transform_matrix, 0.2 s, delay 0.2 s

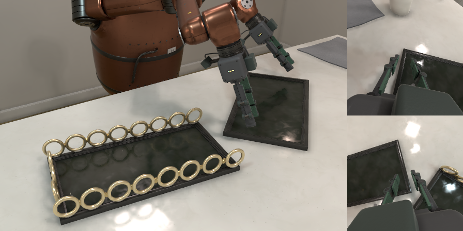R 815 -52 83, 29 24 -93, 64 -77 0, 41. L 602 319 75, 54 45 -71, 63 -77 0, 42. Camera 1402 -659 582, -73 45 -52, 52 85 0
right matrix: 0.715 0.636 0.289 0.815 0.591 -0.771 0.237 -0.052 0.374 0.001 -0.927 0.083; gripper: 0.041
left matrix: 0.553 0.634 0.541 0.602 0.451 -0.774 0.445 0.319 0.701 -0.002 -0.713 0.075; gripper: 0.042

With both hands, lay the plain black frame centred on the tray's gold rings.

right matrix: 0.714 0.640 0.284 0.815 0.594 -0.768 0.238 -0.050 0.371 -0.001 -0.929 0.033
left matrix: 0.553 0.635 0.540 0.601 0.451 -0.773 0.446 0.320 0.701 -0.003 -0.713 0.033
